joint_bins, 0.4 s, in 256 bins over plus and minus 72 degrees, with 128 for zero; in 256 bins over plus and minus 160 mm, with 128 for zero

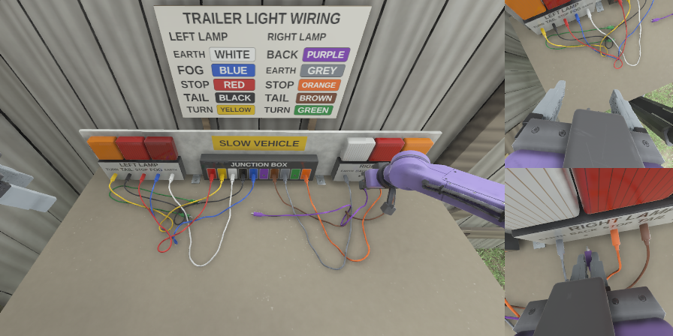R joints 106 68 58 101 -93 -55 56, 593 -366 63, 50 0 -87, 0 -100 0, 11. L joints 136 102 81 122 -28 -129 40, 376 406 303, 32 -20 -93, -54 -84 0, 80. Torso joints 748. Base. Head 0 46. Camera 131 1 625, 69 1 -72, 1 -100 0

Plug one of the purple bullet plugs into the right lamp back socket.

128 127 128 127 128 128 128 0 128 128 128 128 128 128 128 218 128 128 128 128 128 128
